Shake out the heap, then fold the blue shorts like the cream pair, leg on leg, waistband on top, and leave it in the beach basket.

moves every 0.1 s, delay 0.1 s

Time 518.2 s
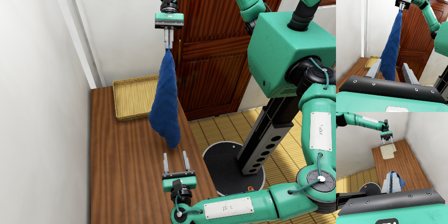C549 R498607423499573432400493494004e558546531 L504665338487499599599500513060e598631294

hold
hold
hold
hold
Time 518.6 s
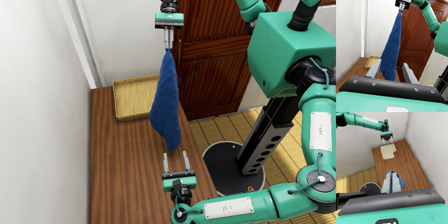C549 R498607423499573432400493494004e558546531 L504665338487499599599500513060e598631294

hold
hold
hold
hold
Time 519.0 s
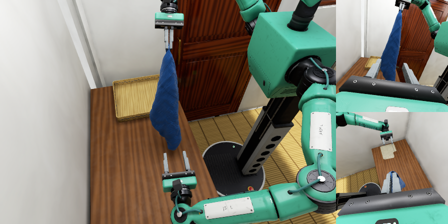C549 R498607423499573432400493494004e558546531 L504665338487499599599500513060e598631294

hold
hold
hold
hold
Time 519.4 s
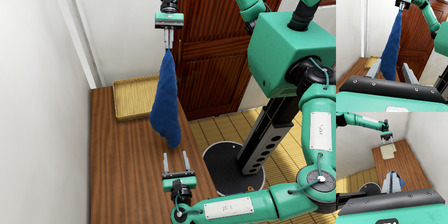C549 R498607423499573432400493494004e558546531 L504665338487499599599500513060e598631294

hold
hold
hold
hold
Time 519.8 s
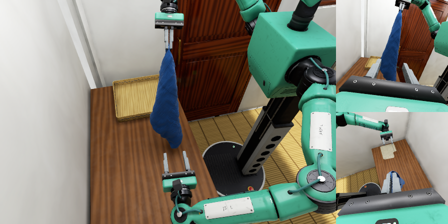C549 R498607423499573432400493494004e558546531 L504665338487499599599500513060e598631294

hold
hold
hold
hold
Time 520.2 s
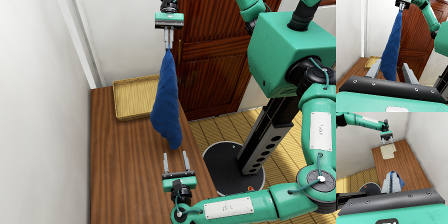C549 R498607423499573432400493494004e558546531 L504665338487499599599500513060e598631294

hold
hold
hold
hold
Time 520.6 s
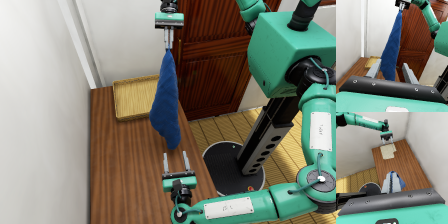C549 R498607423499573432400493494004e558546531 L504665338487499599599500513060e598631294

hold
hold
hold
hold
